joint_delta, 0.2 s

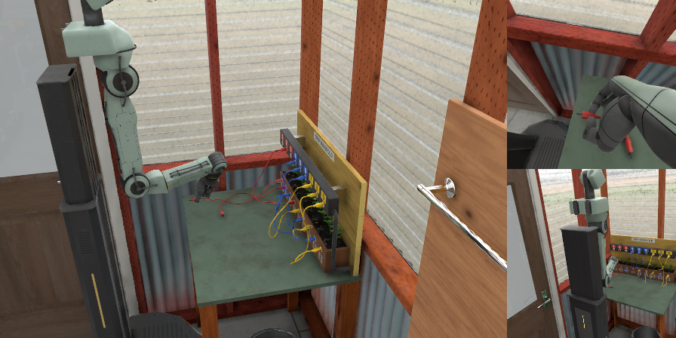R joints -15 -6 103 31 -103 -48, 311 178 67, -44 -14 -89, 18 95 -25, 0, tips 22 40 129, 26 66 131, 8 54 76, -14 51 68. Torso joints 832. Base. Camera 229 -1622 1121, 17 88 -45, 98 -20 -2

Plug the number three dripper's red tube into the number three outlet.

R490535515430481649499t504520489i503482488r500500500 B500500500
